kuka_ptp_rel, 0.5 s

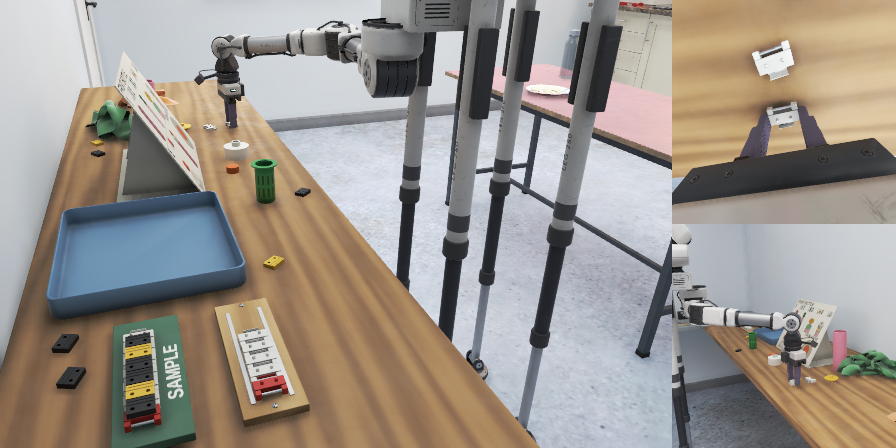R joints 91 93 -97 67 -85 85 -36, 580 -540 21, 0 0 -100, 20 -98 0, 39. Torso joints 580. Base. Camera 622 1181 501, -19 -87 -44, -98 21 0

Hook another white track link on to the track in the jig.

PTP_REL {A1 3.24, A2 5.90, A3 4.09, A4 10.45, A5 3.78, A6 4.30, A7 2.24}
GRIP(0.0)
